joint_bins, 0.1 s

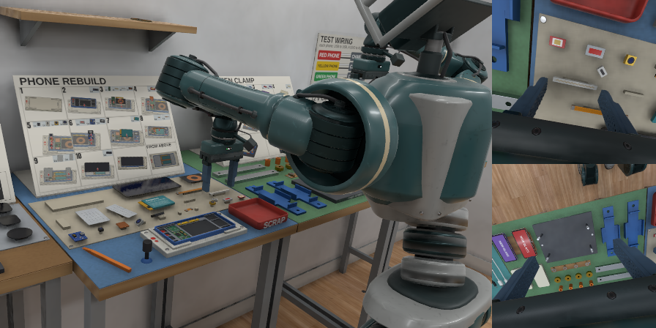R joints 126 68 -91 124 -60 108 -119, 312 -272 271, 0 0 -100, 0 100 0, 110. L joints 98 16 -112 82 -80 71 -117, 498 55 29, 0 1 -100, 0 100 1, 75. Torso joints 366. Base. Camera -346 793 460, 68 -67 -31, -67 -73 11

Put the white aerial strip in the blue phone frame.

128 128 128 128 128 128 128 255 126 127 127 127 127 127 128 175 128 128 128 128
